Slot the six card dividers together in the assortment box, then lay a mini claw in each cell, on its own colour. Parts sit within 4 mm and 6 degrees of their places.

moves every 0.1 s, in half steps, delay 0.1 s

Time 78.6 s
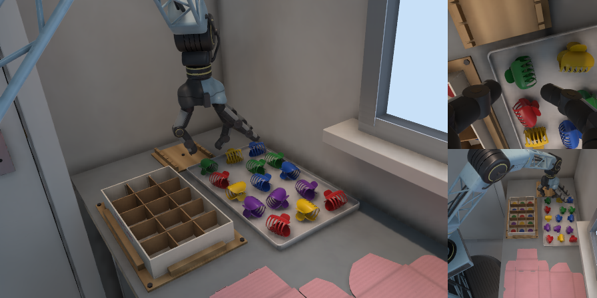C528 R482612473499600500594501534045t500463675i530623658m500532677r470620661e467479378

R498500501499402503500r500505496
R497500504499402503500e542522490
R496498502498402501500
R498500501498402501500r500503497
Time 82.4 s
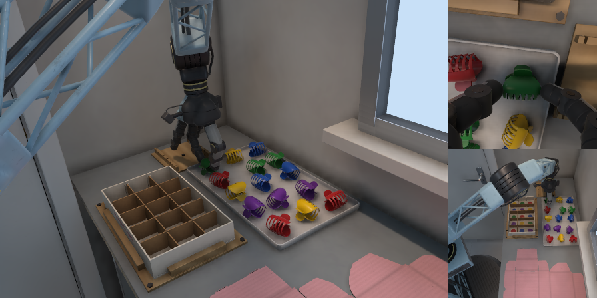C528 R481622473505600493443508582043t500465676i530622659m500532678r470620661e485495378

Ri500501499
hold
R500496500
R498480501
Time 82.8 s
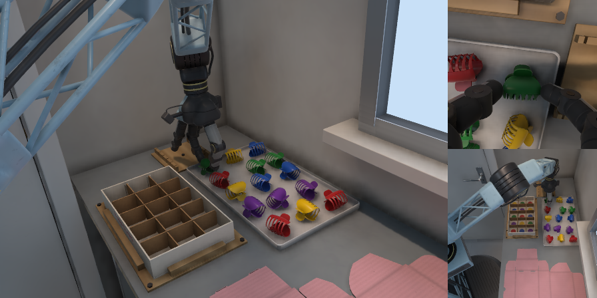C528 R481622473505600494443508582043t500465676i530619662m500532678r470620660e485495378

R496460500
R486436494501500502500
R470428484503502505500
R442448460505502509500
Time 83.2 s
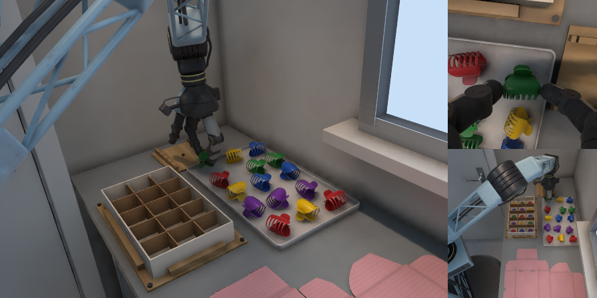C528 R480615473504600494443507582043t500465676i530620661m500532678r470620660e484490376

R419478438505502513500e502452450
R405496427505502515500e504456446
R403500423506502517500
R403502423506502517500
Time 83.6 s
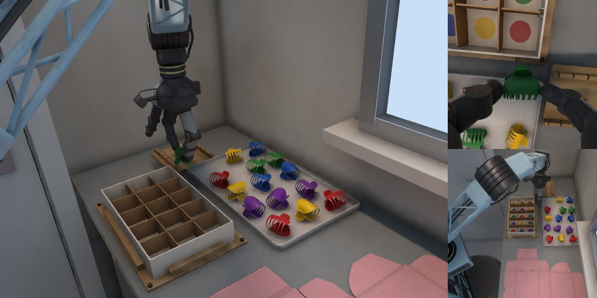C528 R465608462497600498444500583043t500465676i530620661m500532678r470620660e483479365

R411504431504502516500
R435506452502502513500
R463506472502502508500
hold
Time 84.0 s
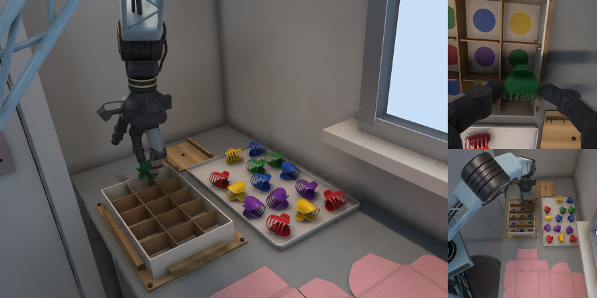C528 R447608449487599502446491584043t500465676i530620661m500532678r470620660e481472357

R496502496
hold
hold
R503498501496500502500
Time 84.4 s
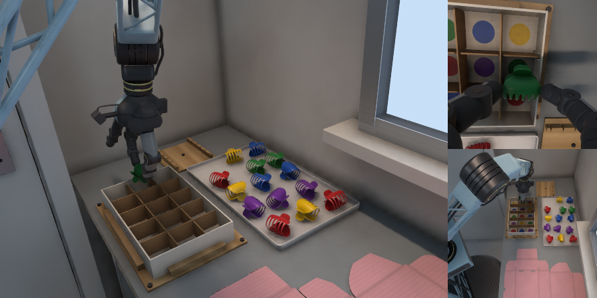C528 R445609447485599502446490584043t500465676i530620661m500532678r470620660e481471356

R503502501
R504516500496502502500
R502530499496502502500
R502534499e513524518
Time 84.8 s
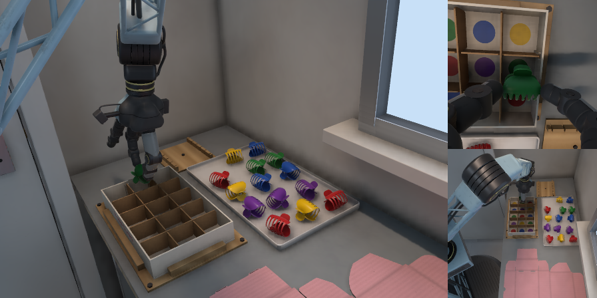C528 R445610447484599501447491584043t500465676i530620661m500532678r470620660e482473357

R500528500498500501500
R501516497
hold
hold
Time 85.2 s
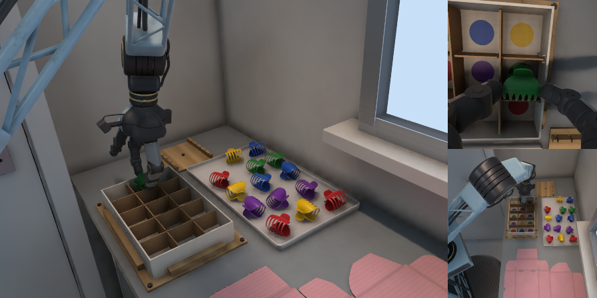C528 R445615447483599499447492585043t500465676i530620661m500531678r470620660e484477360

R502502499t500501500i500501499m500499500
R500500500t500500501i500501500m500499500
Rt500499500m500501500
Ri500501499
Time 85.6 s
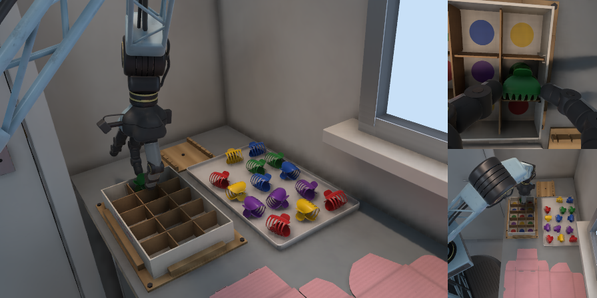C528 R445615447483599499447492585044t500464676i530619662m500532678r470620660e484477360

Rt500499499m500502500
R502498499t500498499i500499501m500502500
R502490499t500495500i500500501m500507500
R509482500t500492500i500502498m500510500r500502498
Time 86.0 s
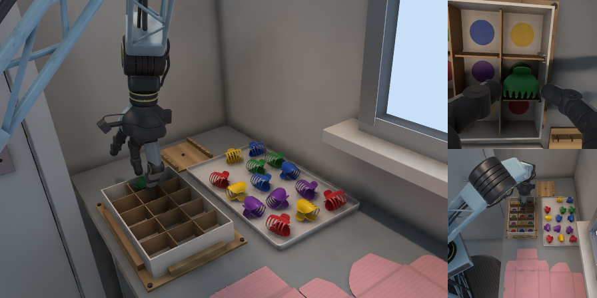C528 R446615447484599499447492585047t500463675i530620661m500533678r470620660e484477360

R536478500501498497500t500489500i500504497m500512500r500503498
R570482501500498496500t500492500m500508500r500504497
R603490504501498493500i500504496
R625498504500496491500e535514476
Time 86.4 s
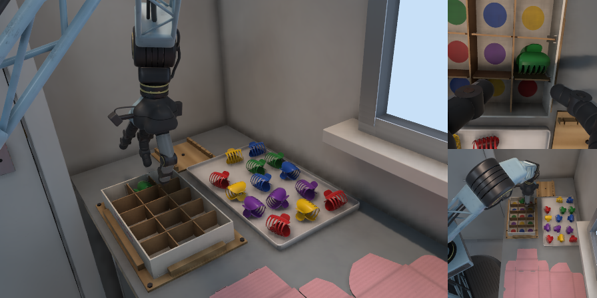C528 R455611447486599499446493584068t500454675i530622659m500545678r470624657e485475357

R633502502502496490500e539518476
R635502501502496490500i500501499
R633500502502496490500
R631500503500496491500
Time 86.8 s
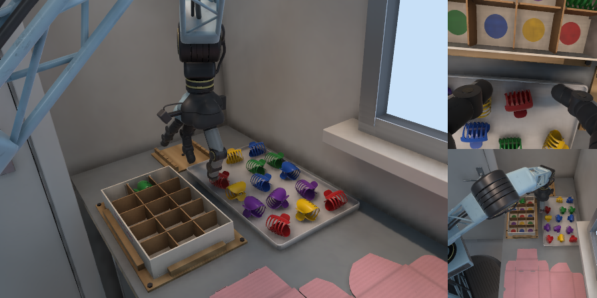C528 R483611448492600500444495582069t500453676i530624657m500545678r470624657e493478352

R631504503502498490500
R623506503502498490500e531528491
R590510501501498493500
R555510502502498495500
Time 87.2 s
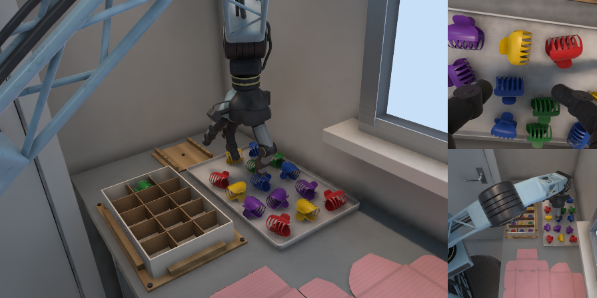C528 R510612449497600500442498581069t500453676i530624657m500545678r470624657e500484349

R523508502
hold
R500500500
hold
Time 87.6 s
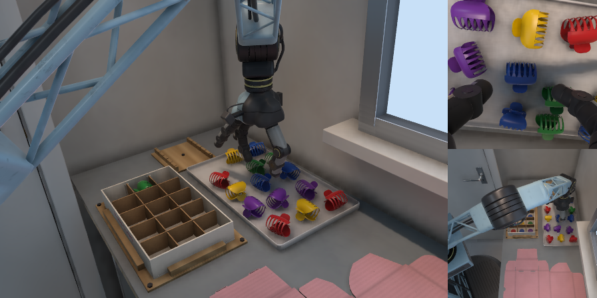C528 R514614449499600501441499581069t500453676i530624657m500545678r470624657e502486349

hold
hold
R500526500t500503500m500497500
R501548497t500505500m500495500
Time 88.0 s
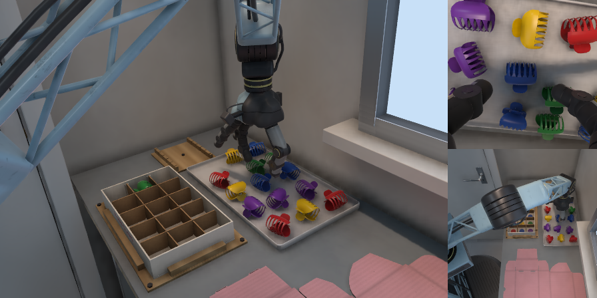C528 R514614449499600501441499581069t500453676i530624657m500545678r470624657e502486349

R501548497
R501528497t500505500m500495500
R500510500t500505500m500495500
Rt500505500m500495500
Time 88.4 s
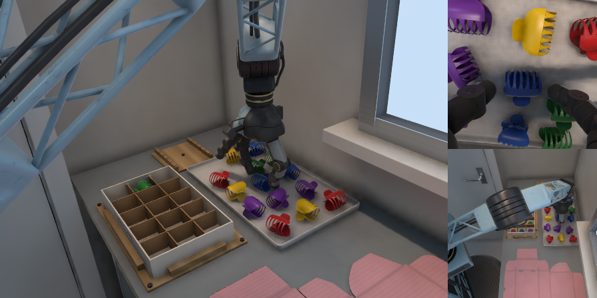C528 R515622448499600501441499581059t500457676i530624657m500540678r470624657e503489351

Rt500505500m500495500
Rt500505500m500495500
Rt500505500m500495500
Rt500505500m500495500
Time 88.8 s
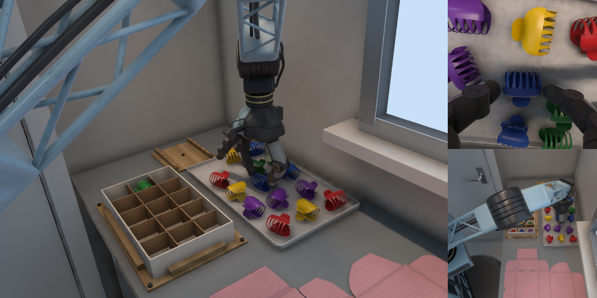C528 R515622448499600501441499581048t500463676i530624657m500534678r470624657e503490351

Rt500505500m500495500
Rt500501500m500499500
Ri500499502r500498502
R500496500t500499500i500498502r500497502
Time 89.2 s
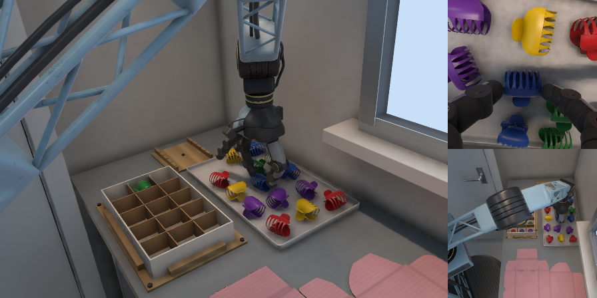C528 R515622448499600501441499581043t500465676i530624657m500532678r470624657e503490351

R500480500i500497503r500497503
R499458498500502500500i500498501m500498499r500498502
R494436492500514500500t500501500e483464479
R487430484500530500500r500499500e473452473
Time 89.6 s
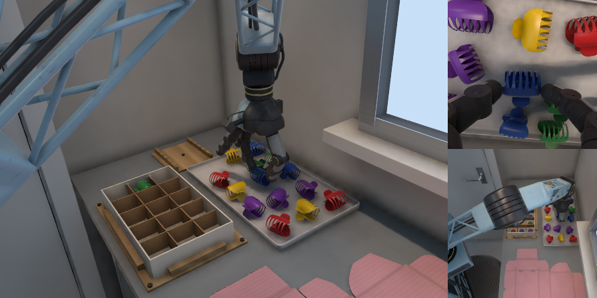C528 R515616448499600501442499582044t500464676i530620661m500532678r470622660e502487350

R478450469500556500500t500502500e461442477
R467478456500576500500r500499500e452440484
R461496450500588500500i500505496
R460500451500590500500
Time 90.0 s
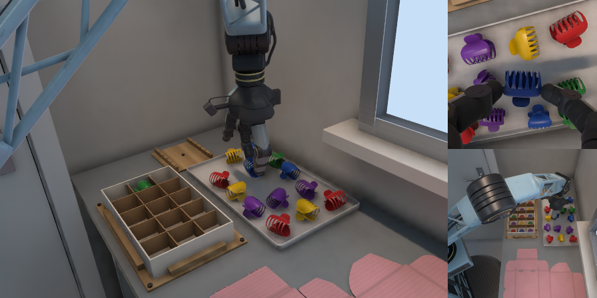C528 R509608441500600502482498598044t500465676i530617664m500532678r470620660e495476345

R460500451500592500500m500498500
R459500449500594500500
R458498447502594499500e434452493
R458498447502594499500
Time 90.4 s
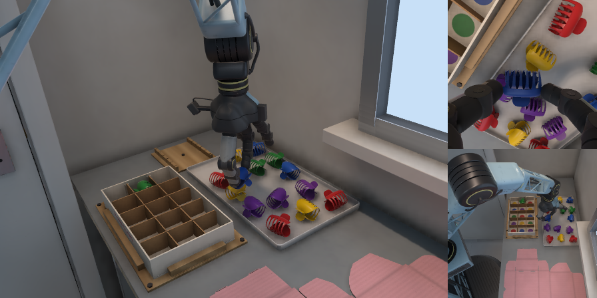C528 R501608431502600503548497588044t500465676i530622660m500532678r470620661e481464345

R458500447502594499500
R459500449499596498500
R457500450499596498500
R460500451499592498500
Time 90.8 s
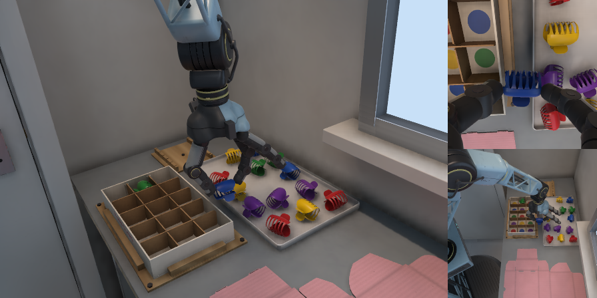C528 R492608420504600502593496537044t500465676i530622660m500532678r470620661e466455344

R460500451499590498500e443476498
R460498451499592498500e446478496
R459498449497594499500e446480496
R459500449496594497500e449482497
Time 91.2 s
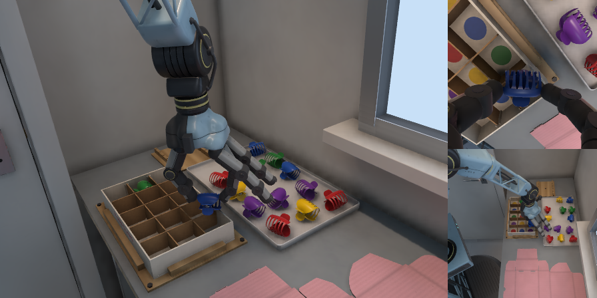C528 R484608410505600499596495471044t500465676i530622660m500532678r470620661e453450343

R459502449496592497500
R462504456497582499500
R474504471497558499500
R487506484497534499500
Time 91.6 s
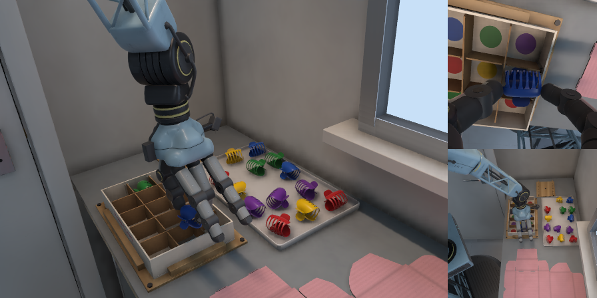C528 R476608400504600495561494421044t500465676i530622660m500532678r470620661e443446342

R494504492
hold
hold
hold
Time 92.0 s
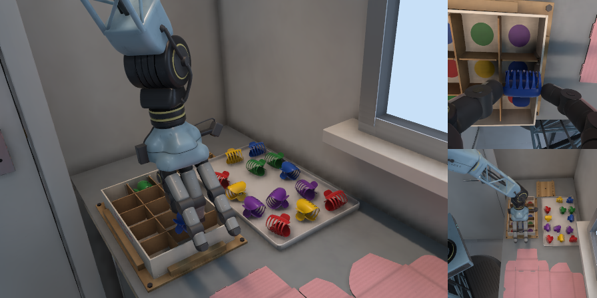C528 R475609398504600494553493415044t500465676i530622660m500532678r470620661e441446343

R501504502502500499500
R499512503501502497500
R499530503
R499540503
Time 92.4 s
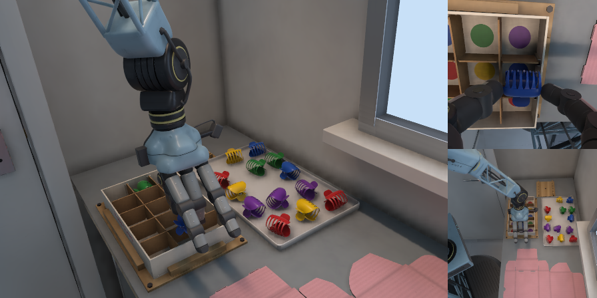C528 R475611399505600494552493415044t500465676i530622660m500532678r470620661e441446344

R500530500
hold
hold
hold
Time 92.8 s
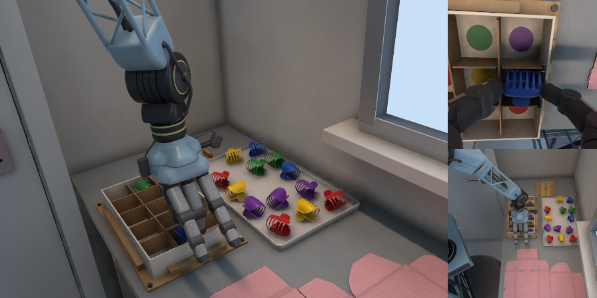C528 R474616399505600494552493415044t500465676i530622660m500532678r470620661e443449348

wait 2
Rt500501500m500499500
Rt500501500m500499500
R500498500t500499500m500501500
hold
Rt500498500m500502500
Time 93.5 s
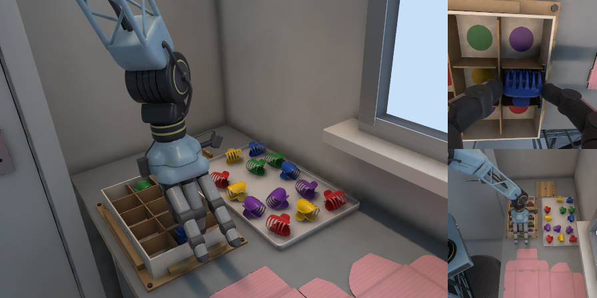C528 R474615399505600494552493415045t500465676i530622660m500533678r470620661e443449348

Rt500498500m500502500
R503490501t500495500m500505500r500501499
R510480502500498500500t500492500i500502499m500508500r500503498
R543478510500492500500t500490500i500502498m500510500r500504497
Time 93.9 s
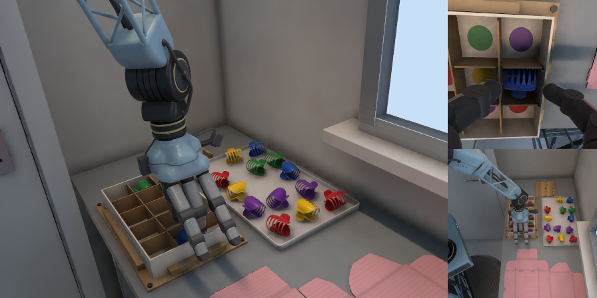C528 R475614399505600494552493415051t500462676i530622660m500536678r470620660e443448348

R580486516500488500500m500508500
R615494523501482502500i500502498r500502499
R632500525501478502500i500504497e578530508
R640502528501478502500e586536510
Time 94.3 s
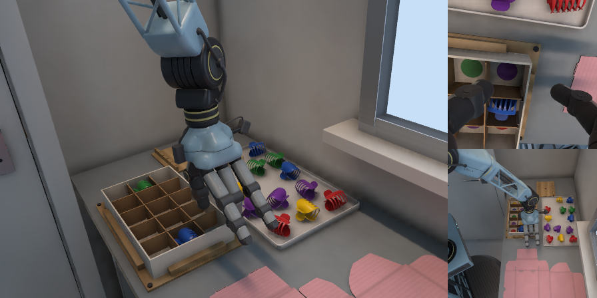C528 R493611403505600495561493421068t500453676i530622660m500545678r470625657e449450347

R634506526501480502500i500502498e581540513
R600510521500484500500i500501499e562534511
R562512511500490500500e539524507
R527508504501494497500
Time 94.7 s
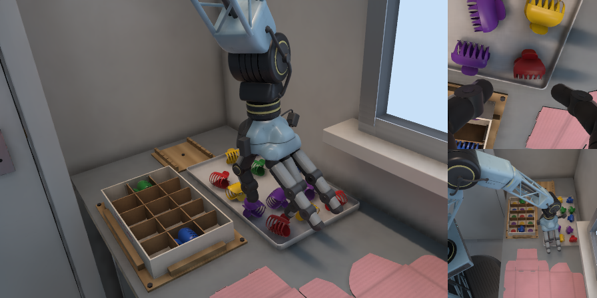C528 R517613407504600495571494430069t500453676i530625657m500545678r470625657e466458349

hold
R498500501
hold
R499504498t500502500m500498500
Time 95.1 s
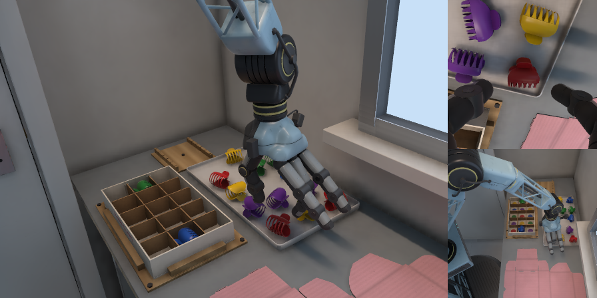C528 R519613408505600495572493431069t500453676i530625657m500545678r470624657e468459350

R500526496t500505500m500495500
R503548492
R504546494t500505500m500495500
R503526496t500505500m500495500
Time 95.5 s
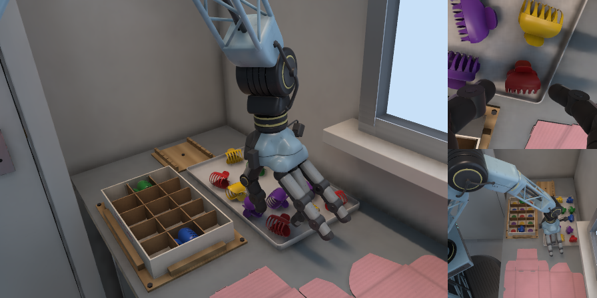C528 R519620407505600495572493431061t500457676i530625657m500541678r470624657e469461352

R500508500t500506500m500495500
Rt500506500m500495500
Rt500506500m500495500
Rt500506500m500495500
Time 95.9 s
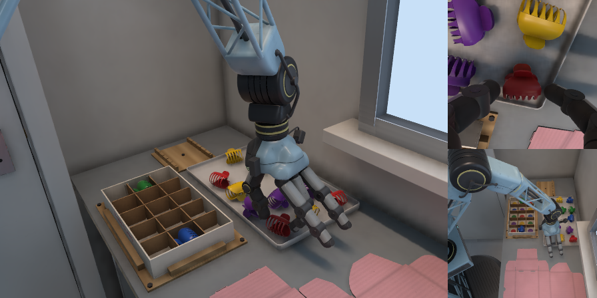C528 R520622407505600495572493431050t500462676i530625657m500536678r470624657e471463354

Rt500506500m500495500
Rt500506500m500495500
R500500500t500501499i500499501m500498499
Ri500498502r500499501
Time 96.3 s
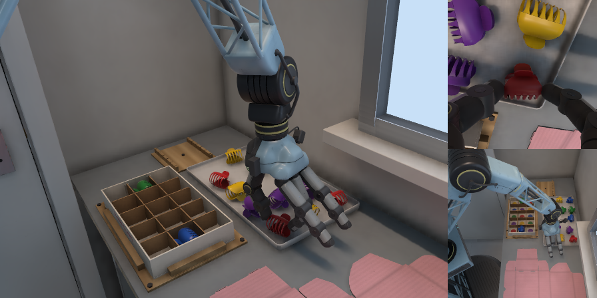C528 R520622407505600495572493431042t500467677i530625657m500533679r470624657e471463354

Ri500497503r500498501
R500496500i500497503r500498502
R498478501i500499501
R497458504500498500500r500498502
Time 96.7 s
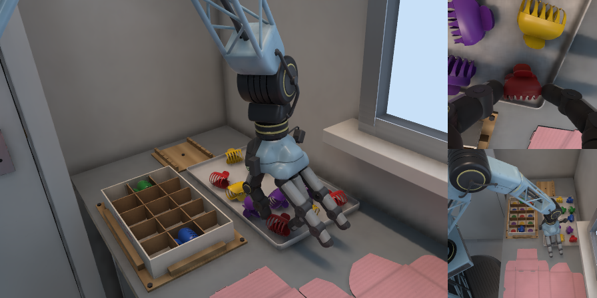C528 R520622407505600495572493431043t500466676i530622660m500533678r470623659e471463354

R488436511500486500500r500499501
R472430521500468500500
R452450538500440500500e480476474
R433480549498414501500e495490487
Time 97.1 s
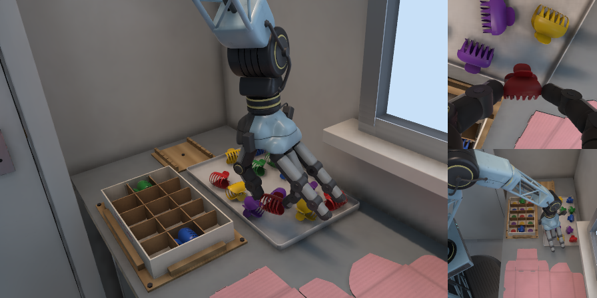C528 R516609410506600497582493443043t500466676i530622660m500533678r470622659e465457349

R426500558498398501500
R422502559500394500500
R420500558501394502500
R422500559501394502500
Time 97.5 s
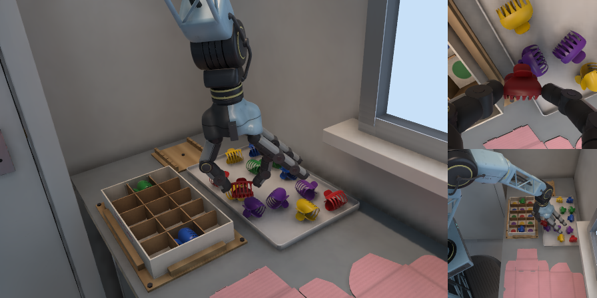C528 R500608422508600501599492513043t500466676i530622660m500533678r470622659e464456347

R422500559503394501500e522512500
R421500560503394501500
R422500559501394502500
R423500561501394502500
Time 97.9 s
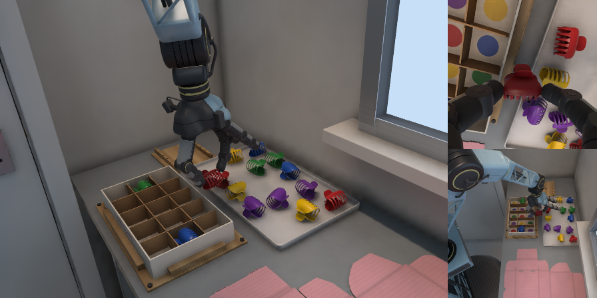C528 R483608434506600506562491578043t500466676i530622660m500533678r470622659e467458348

R423500561501396502500e543534514
R424500558504396503500e549540518
R424502558504396503500e550546524
R430504556501404502500e547550530
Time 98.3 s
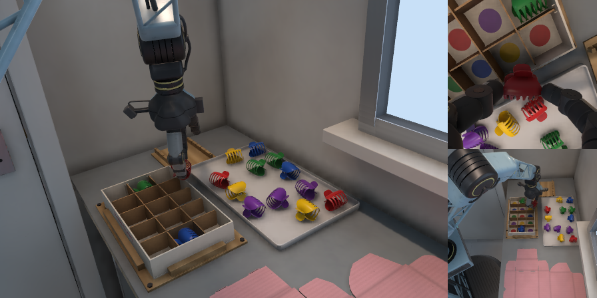C528 R467608447499600509490491599043t500466676i530622660m500533678r470622659e475464351

R447506542501428502500
R470506524501456502500
R487502509501482502500
hold
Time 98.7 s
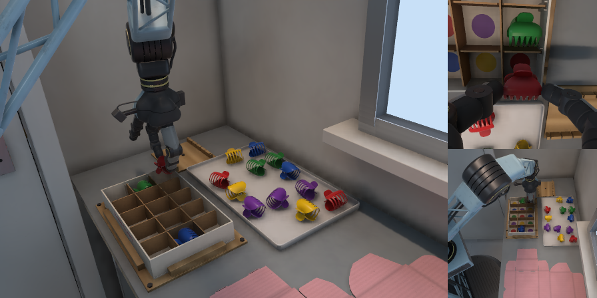C528 R457609454495600508447491584043t500466676i530622660m500533678r470622659e482473357

hold
hold
R502500499501500502500
R502504499499500503500
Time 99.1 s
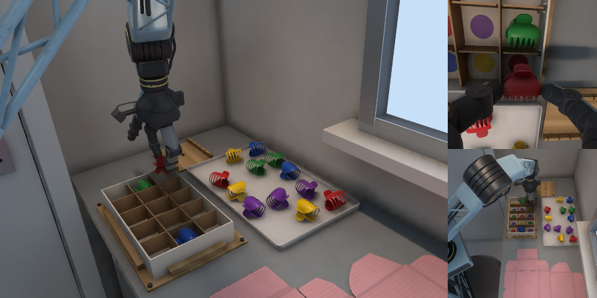C528 R457609454495600508447491584043t500466676i530622660m500533678r470622659e483473357

R503516496499502503500
R502530499499502503500
R502534499
R502528499
